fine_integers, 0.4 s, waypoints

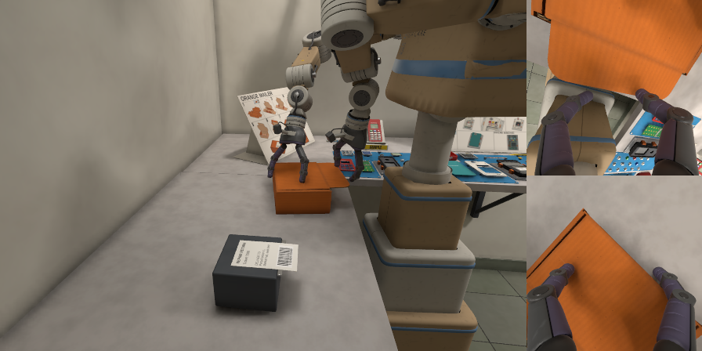R 413 5 75, 18 41 -89, 73 -66 -16, 113, tips 0 -65 146, 0 64 147. L 236 -7 92, 7 -24 -97, 44 -86 25, 60, tips 0 38 146, 0 -38 147. Base. Camera 422 829 412, 7 -92 -38, -100 -7 -1
41263,501,7545,-25639,-10792,-4716,11264,0,-6510,14593,0,6414,14701,23602,-718,9161,28087,6594,190,5994,0,3833,14580,0,-3821,14693,0,0,0

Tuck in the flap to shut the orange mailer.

41262,642,7602,-25594,-10163,-4328,11233,0,-6439,14538,0,6445,14694,23486,-767,4494,28090,6592,196,5962,0,3767,14600,0,-3728,14613,0,9,4
